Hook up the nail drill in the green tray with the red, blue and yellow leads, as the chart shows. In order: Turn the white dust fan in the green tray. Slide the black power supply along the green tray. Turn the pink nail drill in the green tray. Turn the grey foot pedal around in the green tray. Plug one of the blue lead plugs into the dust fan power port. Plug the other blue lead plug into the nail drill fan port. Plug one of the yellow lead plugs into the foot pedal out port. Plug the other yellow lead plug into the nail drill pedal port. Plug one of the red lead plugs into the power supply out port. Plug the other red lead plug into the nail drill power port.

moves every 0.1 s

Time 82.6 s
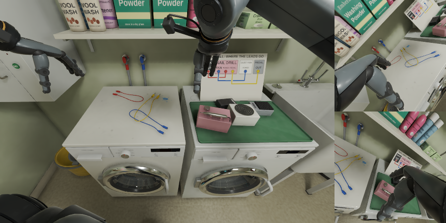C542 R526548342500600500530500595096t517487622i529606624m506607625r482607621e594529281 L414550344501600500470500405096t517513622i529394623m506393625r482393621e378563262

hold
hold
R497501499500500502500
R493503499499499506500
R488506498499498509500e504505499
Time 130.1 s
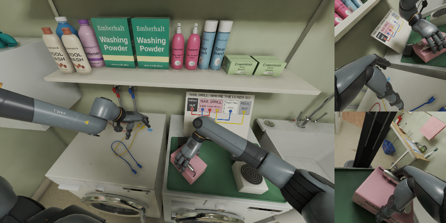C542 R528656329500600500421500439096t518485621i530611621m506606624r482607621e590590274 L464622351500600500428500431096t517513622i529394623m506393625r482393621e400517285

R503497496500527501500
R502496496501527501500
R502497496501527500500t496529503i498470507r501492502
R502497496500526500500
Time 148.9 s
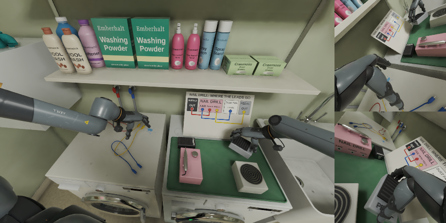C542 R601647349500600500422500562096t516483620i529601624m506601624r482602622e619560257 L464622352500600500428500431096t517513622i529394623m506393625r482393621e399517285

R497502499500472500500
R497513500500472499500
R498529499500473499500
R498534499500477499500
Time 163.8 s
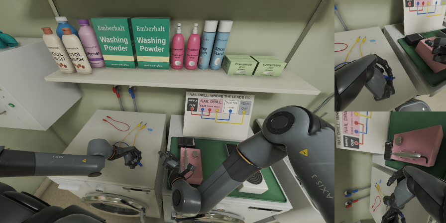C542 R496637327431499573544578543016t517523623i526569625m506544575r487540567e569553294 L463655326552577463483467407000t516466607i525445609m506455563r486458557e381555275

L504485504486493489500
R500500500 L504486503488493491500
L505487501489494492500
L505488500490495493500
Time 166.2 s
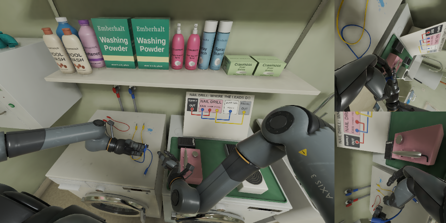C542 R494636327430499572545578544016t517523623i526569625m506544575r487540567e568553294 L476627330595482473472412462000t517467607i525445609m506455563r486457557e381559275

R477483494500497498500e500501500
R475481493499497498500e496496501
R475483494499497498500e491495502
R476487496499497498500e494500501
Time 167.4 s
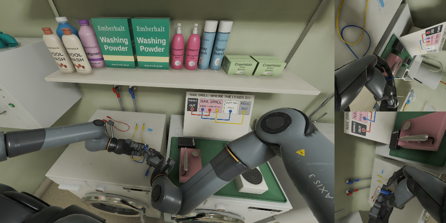C542 R478628325427503568545577545016t517523623i526569625m506544575r487540567e566555294 L476626330595482473472412462000t517467607i525445609m506455563r486457557e382559275

hold
hold
hold
hold
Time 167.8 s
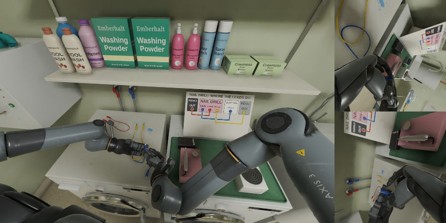C542 R478628325427503568545577545016t517523623i526569625m506544575r487540567e566555294 L476626330595482473472412462000t517467607i525445609m506455563r486457557e382559275

hold
R495503503e501511499
R491505504e502519498
R493504503e501515498
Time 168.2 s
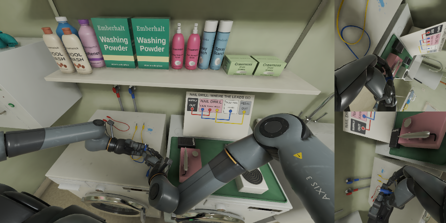C542 R476629326427503568545577545017t517523623i526570625m506544575r487540567e566559294 L476626330595482473472412462000t517467607i525445609m506455563r486457557e382559275

R497501501e501506499
hold
hold
hold
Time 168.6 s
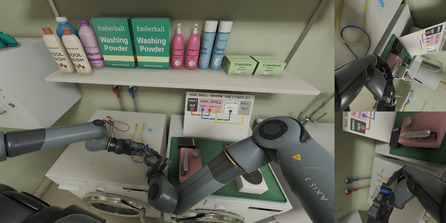C542 R476630326427503568545577545017t517523623i526570625m506544575r487540567e566561294 L476626330595482473472412462000t517467607i525445609m506455563r486457557e382559275

Rt503502501i500498500
Rt504509501i500495500
Rt503510501i499490498
Rt502512500
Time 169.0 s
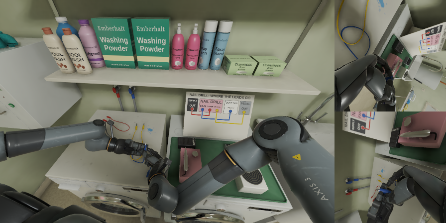C542 R476630326427503568545577545009t519530625i525567625m506544575r487540567e566561293 L476626330595482474472412462000t517467607i525445609m506455563r486457557e382559275

Rt503514498i499490497
Rt504518496i499490497
Rt505519494i499490496 Lt503494498i499508495
Rt505519494i499490496
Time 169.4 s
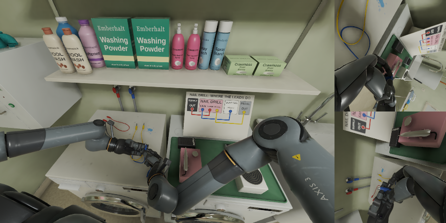C542 R475629326427503568545577545000t521536624i525559622m506544575r487540567e566561293 L476627331595482473472412462000t517466607i525444609m506455563r486457557e382559275

Rt505519494
Rt505519494
Rt505520493
hold
Rt505521492 Lt502496499i499506496
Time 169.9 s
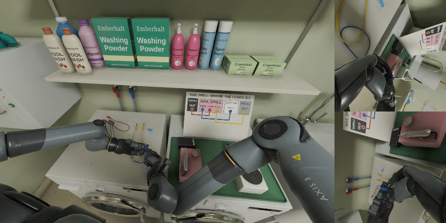C542 R475629325426503568545577545000t521537625i525560622m506544575r487540567e566560293 L476627331595482473472412462000t517466607i525444609m506455563r486457557e382559275

Lt501499500i500502499
Lt500501500i500499500
Lt500502500
Lt500503500i500499500
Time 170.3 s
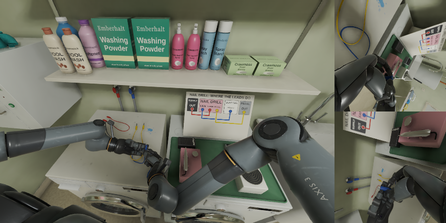C542 R475629326427503568545577545000t521538624i525561623m506544575r487540567e566561293 L476626331595482473472412462001t517467608i525442610m506455563r486457557e382559275

Lt500503500i500499499
Lt500506500i501494499m500500502r500501501
Lt500508501i501490498m500501506r500501505
Lt500505500i501490498m500502507
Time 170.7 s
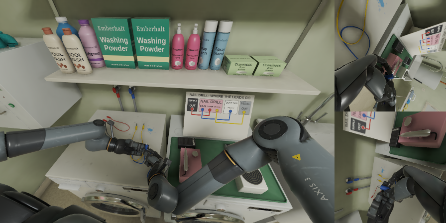C542 R475630326427503568545577545000t523539624i525562623m506544575r487540567e566561293 L476626330595482473472412462010t517473608i526435609m506456565r487458558e382559275

Li501493499m500501507r500501505
Rt498502499 Lm500500506r500501505
Rt497504498
Rt496506496 L498500500r500501503
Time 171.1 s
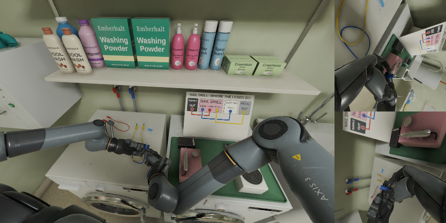C542 R475630326427503568545577545000t521537624i525560623m506544575r487540567e566561293 L476626330595482473472412462015t517475608i526429608m506457574r487459565e382559275

Rt497511495 L489500502i500503501r500501502
Rt501516493 L479499504e497500491
Rt505521492 L477491500i500503501m500500501e494494485
L482482494e495487484
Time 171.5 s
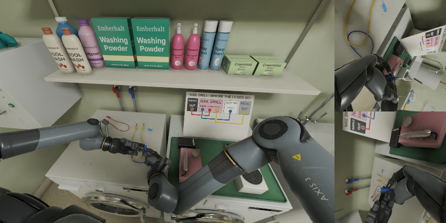C542 R475630326427503568545577545000t517538623i525560622m506544575r487540567e566560293 L469625331595482474473411462014t517475607i526431609m506457574r487460567e380557272

L491485494i500501500
hold
hold
hold
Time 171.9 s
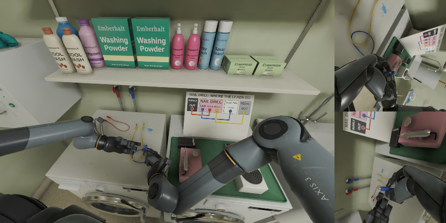C542 R475629326427503568545577545000t519540622i525563623m506544575r487540567e566560294 L467621330595482474473412462014t517475608i526432609m506457575r487460567e380554270

hold
hold
hold
L500499499
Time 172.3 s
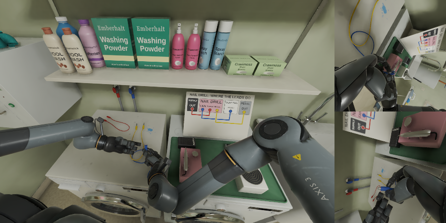C542 R475629326427503568545577545000t519540622i525563623m506544575r487540567e567560294 L467621330595482474472412462014t517475607i526432609m506457575r487460567e380554270

hold
hold
hold
R511498509
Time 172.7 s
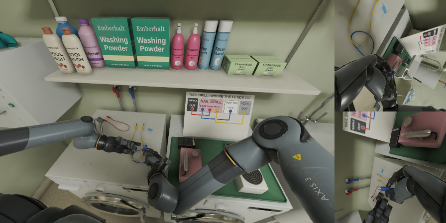C542 R475629326427503568545577545000t519540622i525563623m506544575r487540567e566560293 L467621329595482474472412462014t517475607i526432609m506457575r487460567e380554269

R524496518
R533494526
R538493530 L501501500501501500500
R539492532 L501504500505506502500e500512498
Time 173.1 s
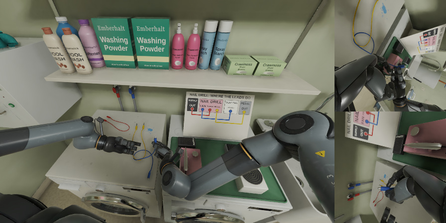C542 R488627336427503568545577545000t519541622i525563623m506544575r487540567e577554292 L466621329595482473472412462014t517475607i526432609m506457575r487460567e380554269

R538492531 L502507501510511505500e500523497
R538492531 L503510502515516507500e501530498
R538493530 L503513502518519508500e504527505
R533494526 L504514502519520509500e505518510
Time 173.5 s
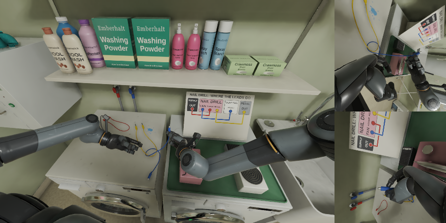C542 R504624350427503568545577545000t519541622i525563623m506544575r487540567e589548287 L467626329587498451470418451014t517475607i526432609m506457575r487460567e381565270

R527495521 L505513501520520509500
R515497512 L505513500520520508500
L505513500520520506500
R499499500501500499500 L504513500520520505500
